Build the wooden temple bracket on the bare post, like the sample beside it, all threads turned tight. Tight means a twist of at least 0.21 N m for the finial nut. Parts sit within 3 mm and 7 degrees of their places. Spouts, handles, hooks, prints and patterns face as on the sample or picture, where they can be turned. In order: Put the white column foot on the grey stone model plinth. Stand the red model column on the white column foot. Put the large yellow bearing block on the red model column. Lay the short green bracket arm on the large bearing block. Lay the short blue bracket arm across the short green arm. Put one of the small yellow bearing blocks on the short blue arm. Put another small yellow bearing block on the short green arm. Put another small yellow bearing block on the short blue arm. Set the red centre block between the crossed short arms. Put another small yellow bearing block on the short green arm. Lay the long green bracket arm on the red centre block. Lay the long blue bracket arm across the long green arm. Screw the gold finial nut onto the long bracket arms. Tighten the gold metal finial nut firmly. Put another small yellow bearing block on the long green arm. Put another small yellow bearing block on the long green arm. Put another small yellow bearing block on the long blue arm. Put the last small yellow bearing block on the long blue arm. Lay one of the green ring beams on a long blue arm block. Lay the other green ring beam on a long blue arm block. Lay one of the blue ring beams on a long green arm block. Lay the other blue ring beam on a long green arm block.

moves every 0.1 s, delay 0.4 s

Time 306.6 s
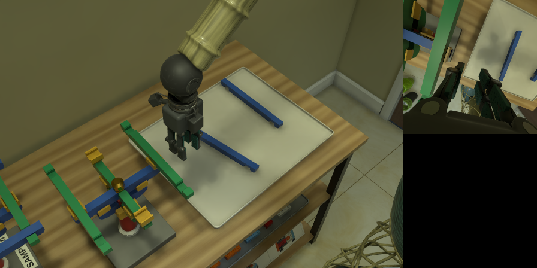C551 R494724426500600500568500573035e570589479

R527536528500498500500e500509512
R527535528500498500500e500509512
R528534528501498500500e499509510
R528535528501498500500e497510508
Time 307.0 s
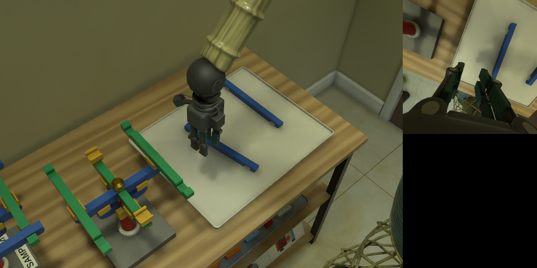C551 R507738439500600500566500575035e573591487

R524531525500498500500e496509506
R521527522e495509504
R517524518501499500500e494509502
R513522514501499500500e492509499
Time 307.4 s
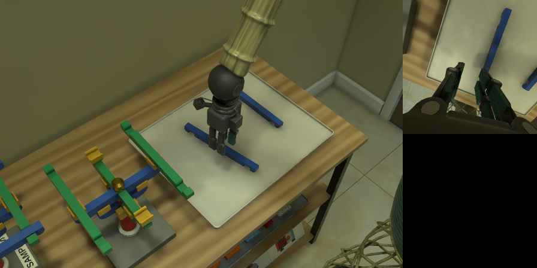C551 R519754452500600500563500577035e573596493

R508521508e489510495
R504520503e486511492
R501516501e488509492
R500511500500499500500e491507494
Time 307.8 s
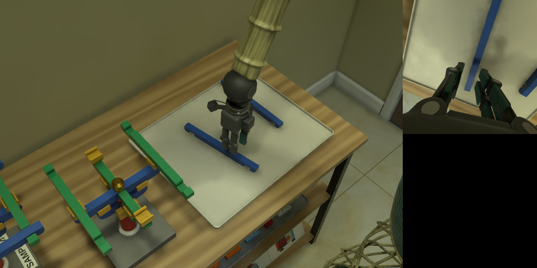C551 R527765461500600500562500579035e571600495

R500506500
R500503500
hold
hold
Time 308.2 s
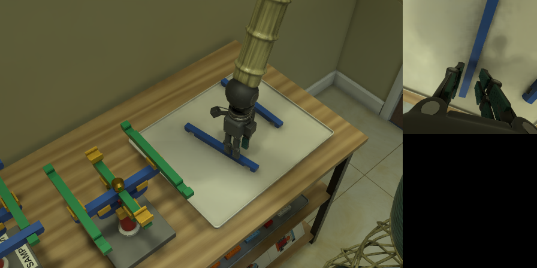C551 R529773463500600500561500579035e566604493

hold
hold
hold
R500505500500501500500
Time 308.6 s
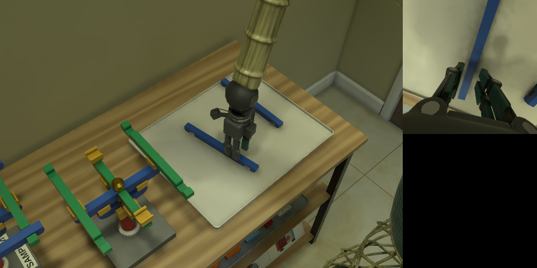C551 R529775463500600500561500579035e564605492

R499510500
R499513500
R500513499
R500510500
R500507500
R500504500
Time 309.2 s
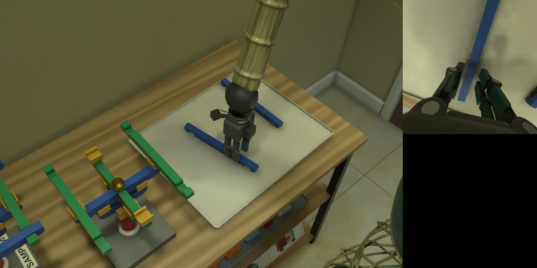C551 R529777463500600500562500579035e563607491

Re499501499
hold
R500499500500500500475
hold
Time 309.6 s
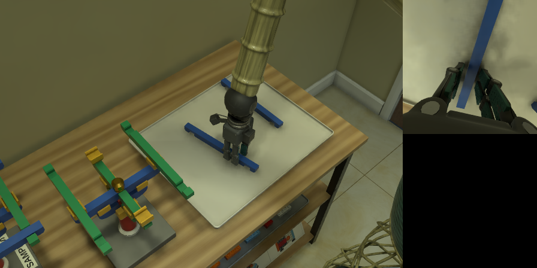C551 R529781463500600500562500579035e559610489

hold
hold
hold
hold
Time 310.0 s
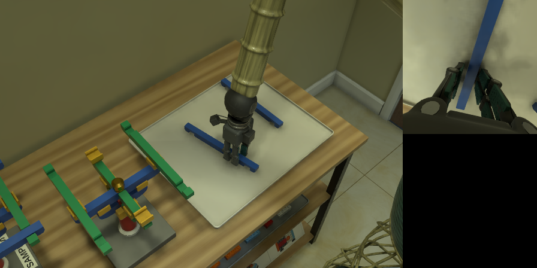C551 R528782463500600500562500579032e559610489

R500490499e506494503
R498479498500499500500e515487510
R492466496500496500500e524482519
R487456494500493500500e529481523
R480452492500490500500e529483523
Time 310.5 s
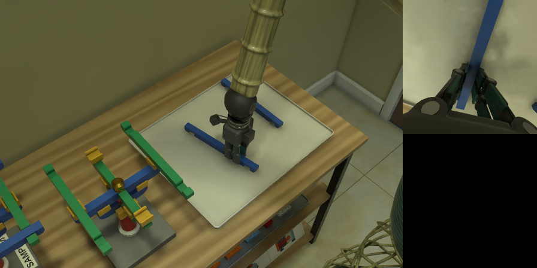C551 R529781463501600500562500579020e559610489

R476453490500488500500e525488520
R473453489500488500500e521491516
R473453488500488500500e517492512
R474454488500487500500e514492508
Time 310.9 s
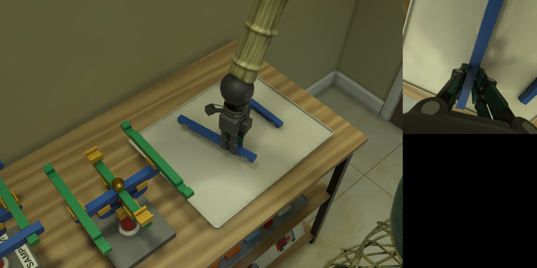C551 R524766461500600500555500583020e568603495

R473453489500487500500e511493505
R472453489500487500500e509494503
R472454488500486500500e506495501
R470457487500485500500e500498499
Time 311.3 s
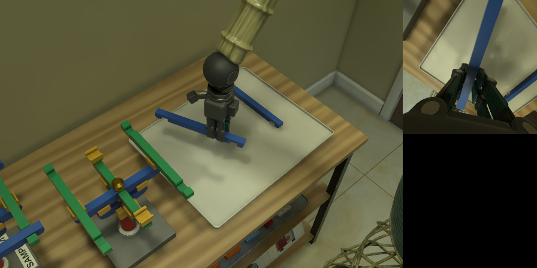C551 R513745456500600500539500592020e578598502

R466460486500484501500e495501496
R463466485500483501500e489505493
R461471484500482500500e484509490
R460477484500481500500e479512488
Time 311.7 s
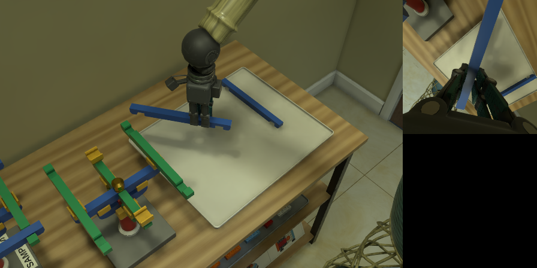C551 R501725451501600500519500598020e582595504

R460485483500481501500e476515487
R460492483500481501500
R461496484500481501500
R461498484500481501500
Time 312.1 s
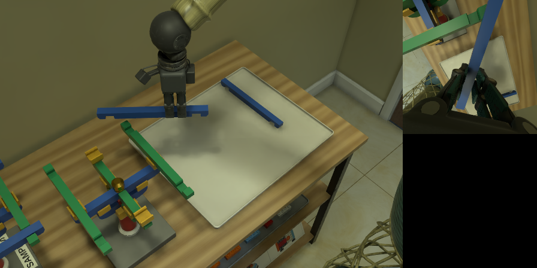C551 R484710445501600500492500600020e578597501

R461499484500482501500e474522482
R465499486500483501500e475522482
R469500488500485501500e479519483
R475501490501488501500e484515485
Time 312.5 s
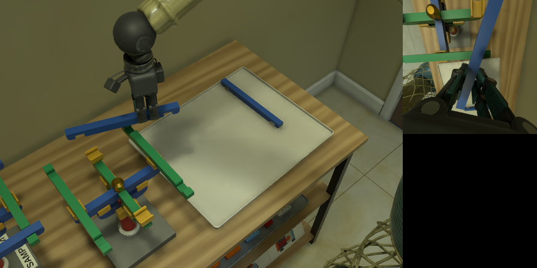C551 R467707438501600500464501593020e566605494

R482504492501491501500
R489510495500495501500
R495516497500497501500
R498516499
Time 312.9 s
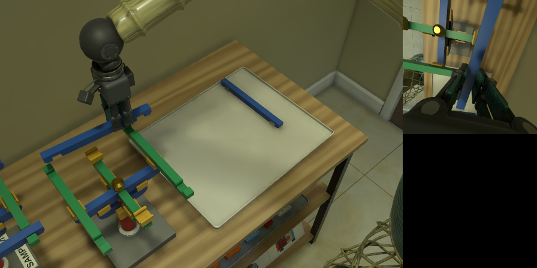C551 R452707432501600500442501582020e556614486

R500511500
R500506500
hold
R500501500
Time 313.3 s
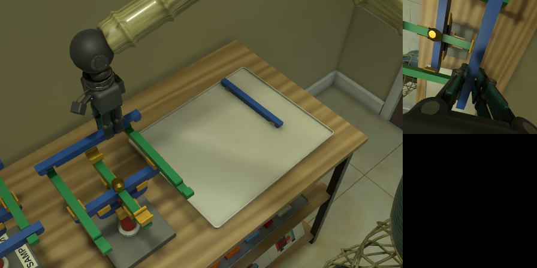C551 R448712430500600500436500577020e551619482

hold
hold
hold
hold
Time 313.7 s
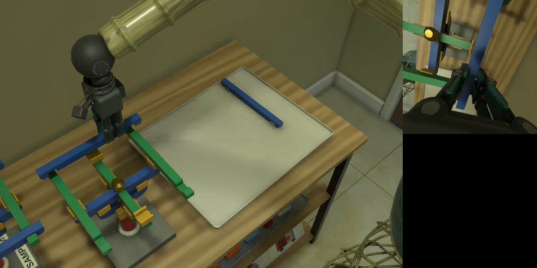C551 R448714430500600500436500577020e550620482

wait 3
R500501500
R500503500
R501505499
R501505499
R500505499
R500505500
R500505500
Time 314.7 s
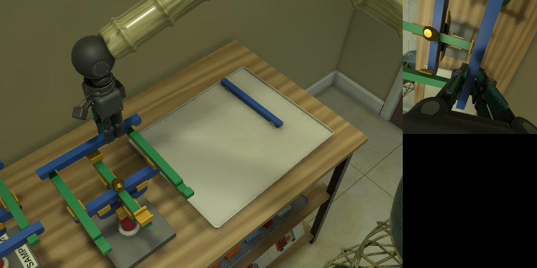C551 R448715430500600500436500577020e550621482

R500505500499500500500
R500505499
R500505500500500500500
R500504500e498505501
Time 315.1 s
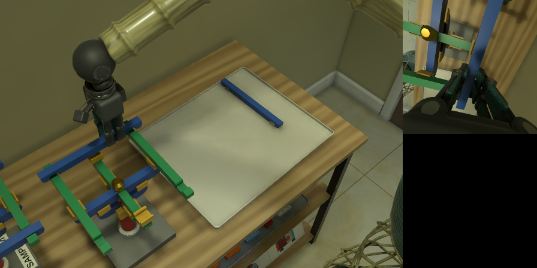C551 R448717430500600500436500577020e550621482

R500504499
R500505500
R501506500
R501504499
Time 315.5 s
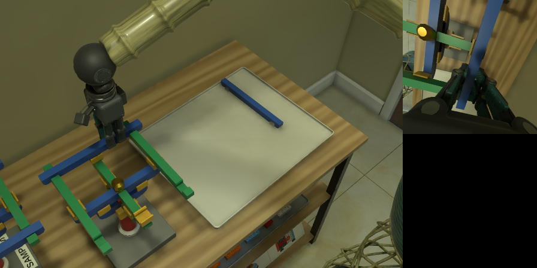C551 R448720430501600500436500577020e549623482

hold
hold
hold
hold
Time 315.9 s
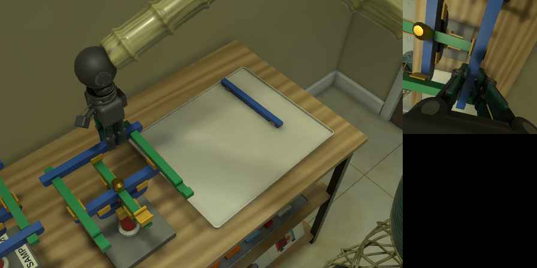C551 R448722430500600500436500577020e549624483

hold
hold
R500501499500500499510
R500501499500500499507
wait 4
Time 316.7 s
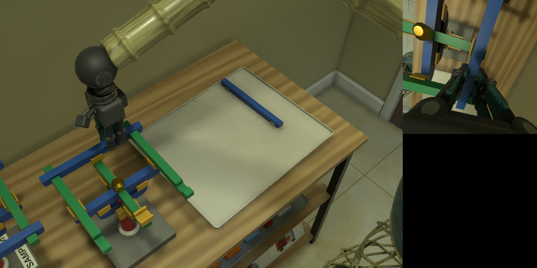C551 R448722430500600499437501577024e549624483

hold
R501490500
R502480501500500500508
R507475505500503500500
R514478510500506500500e514483512
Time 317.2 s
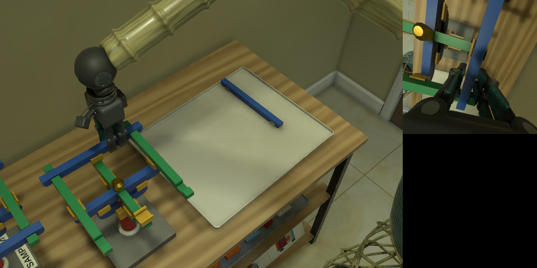C551 R448723430501600500436501577027e549625483

R524488517500510500500e519483521
R533499524500513500500e524483527
R539508528500515499500e527484529
R541512530500517499500e528485529
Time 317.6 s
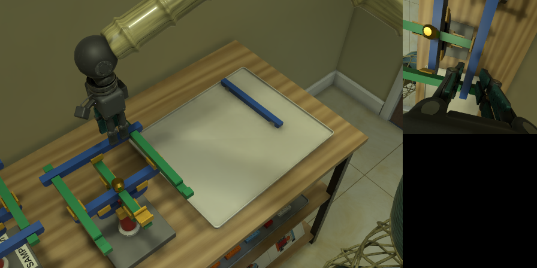C551 R450715431500600500439501579035e551620483

R541515530500517500500e528487528
R541518530500517500500e527489526
R540519530500517499500e526491523
R539521530500517499500e525493522
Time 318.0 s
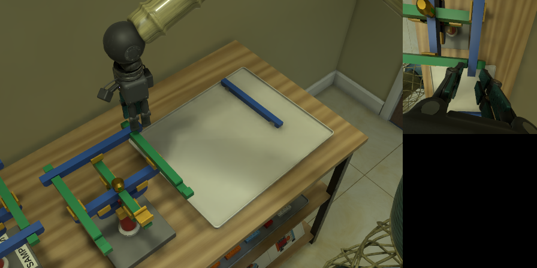C551 R464715442500600500456500590035e561613494

R539522529500516499500e524494521
R539523529500516499500e523494519
R539523528500516500500e523495518
R539524528500516500500e522497517
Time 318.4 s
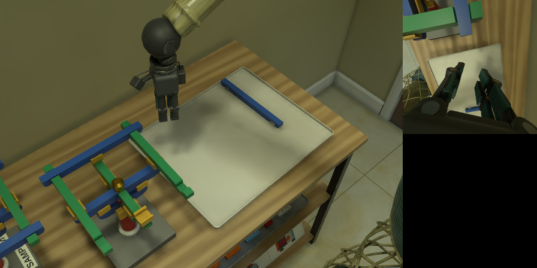C551 R482723455500600500481500598035e573607506

R539524529500516499500e522497516
R538523528500516499500e520498514
R538523528501516500500e520498514
R539523528501516500500
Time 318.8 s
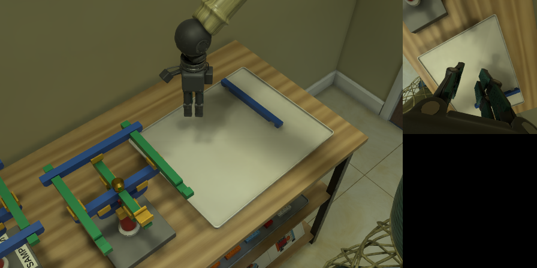C551 R497732466500600500502500600035e584605515

R539524528500516499500
R538523529500516499500e519501513
R539524529500516499500e519502513
R539524529500516500500e518501511
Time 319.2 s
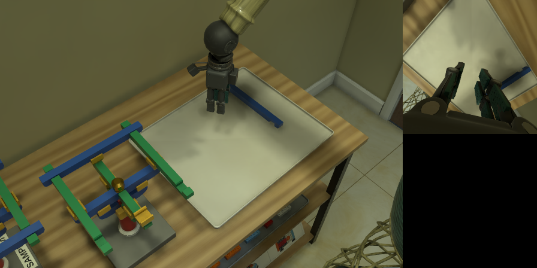C551 R516744481500600500529500596035e594604522

R537522527501515500500e515501509
R535521525501514499500e514502509
R531519522500513499500
R526516519500511500500
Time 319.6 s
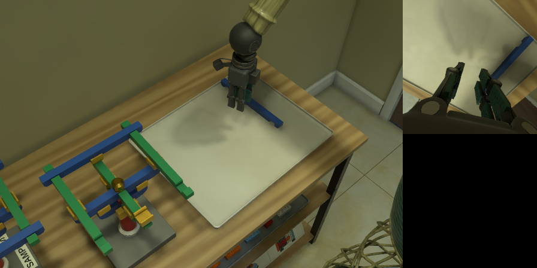C551 R533754493500600499552501586035e602604527

R521514515501508500500
R516514511501506499500e500505504
R509517506500504499500
R504519504500502500500
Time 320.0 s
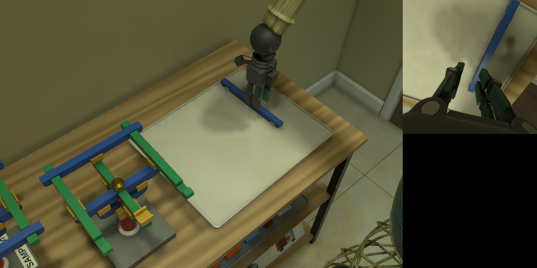C551 R548763504500600499568501573035e609605532

R502516502
R500510500
R500505498
R500503499
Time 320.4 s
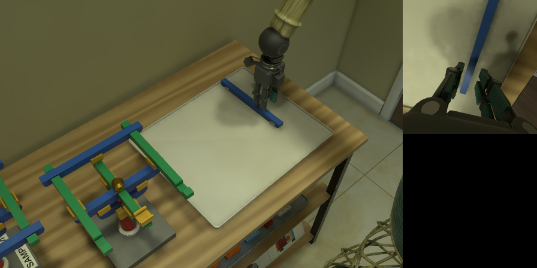C551 R553770508500600499574500567035e609607534

hold
hold
hold
hold
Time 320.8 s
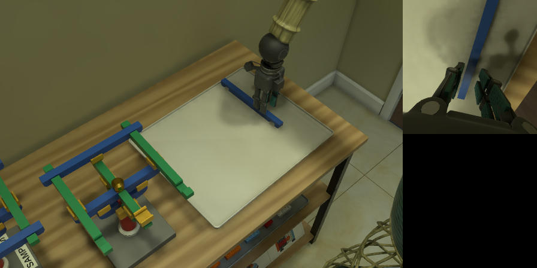C551 R554774509500600500574500567035e605610533

hold
R499505499e496504500
R499510498500501500500e492507499
R499512499e490508499
R500512499e490508499
R500510499e491508499
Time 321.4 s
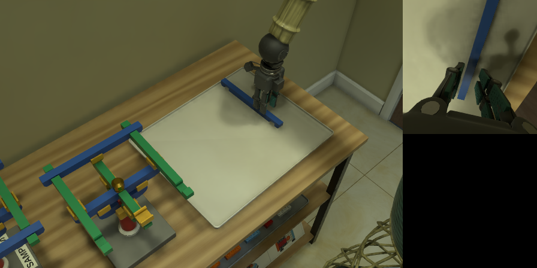C551 R554775509500600500574500567035e605610533

R500507500e494505499
R499503500e497502500
R500501500e499501500
hold
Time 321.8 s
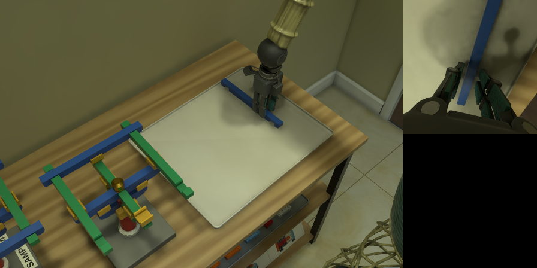C551 R553780508500600500575500566035e601613533

R500499500501500500475
hold
R500500499500500500500
hold
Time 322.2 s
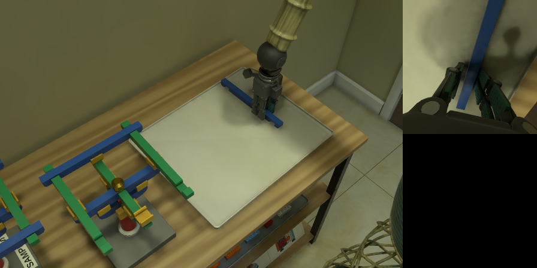C551 R553782508500600500575500566035e599615532

hold
hold
R499490499e509495502
R498480496500499500500e515488502
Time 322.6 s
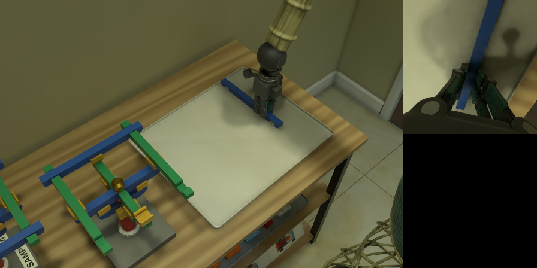C551 R553782508500600500575500566020e599615532

R494470489500496500500e514482498
R489465480500493500500e510479493
R483464471500490500500e504480489
R480465465500487500500e498482486
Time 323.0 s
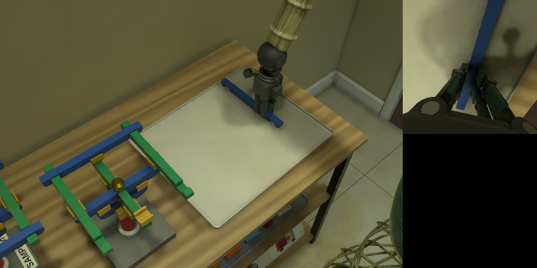C551 R553781508500600500575500567020e600614532

R478466463500486500500e495484486
R478467463500487500500e495486487
R478467462500487500500e495487487
R478467462499487500500e495488487
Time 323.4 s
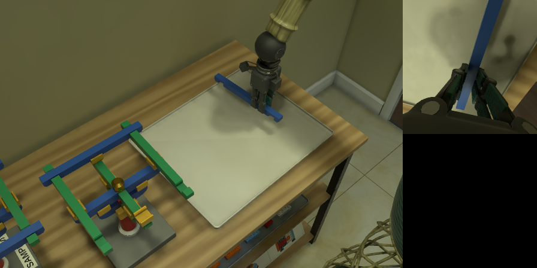C551 R549766501500600500568500573020e604605529

R478467462499486500500e495489487
R478466463500486500500e495490488
R478467463500487500500e493491488
R478466463500487500500e492492487
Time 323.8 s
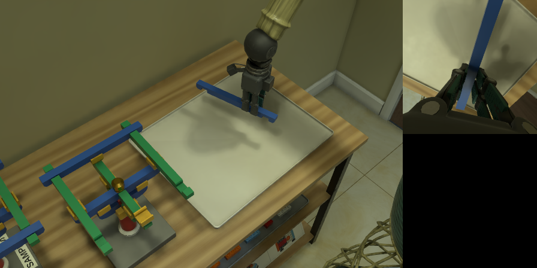C551 R539752485500600501552499586020e602598523

R478468462500487500500e491493486
R478469461499486500500
R477471461499486500500
R475472460500485500500e483496483
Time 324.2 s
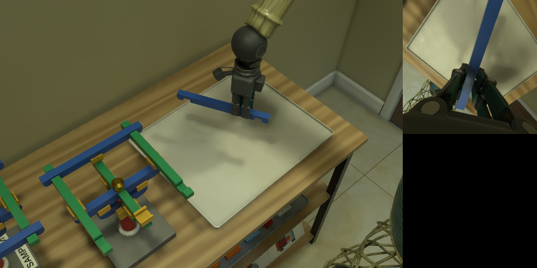C551 R531739470500600501535499594020e599593517

R475476458500484501500e479500482
R474479456499484501500e477501480
R474483456499485500500e475503478
R474485455500484500500e473505476
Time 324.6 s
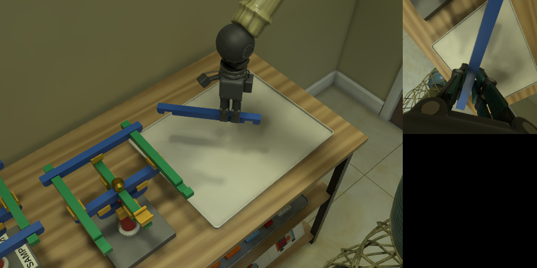C551 R520724452501600500512500599020e594590510

R473488454500483501500e472507475
R472491453500483501500e471509474
R472493454500484501500e471511472
R473493455499484501500e472511472
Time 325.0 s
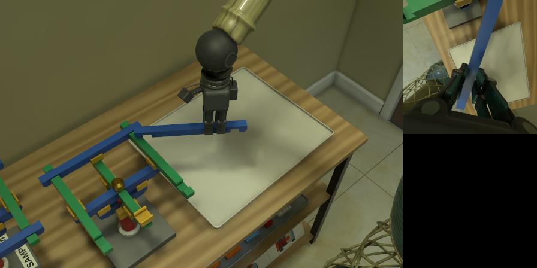C551 R509714433501600500489500599020e584590500

R475494457499484500500e474511473
R477494462500486501500e477511475
R481496467500488501500
R484496472500490501500
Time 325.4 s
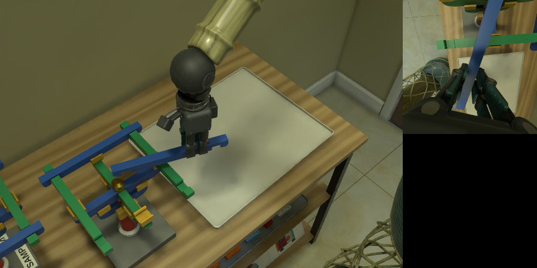C551 R497710413500600501464499593020e571594488

R487499478500492500500
R490502483500494500500
R494509489499496501500e491510495
R497515495
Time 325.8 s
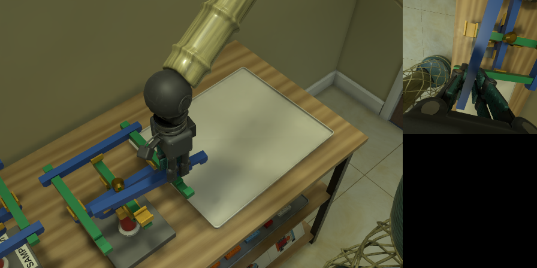C551 R487708396500600501445500583020e561599477

R499515500
R500510500500500500500
R501506499
hold
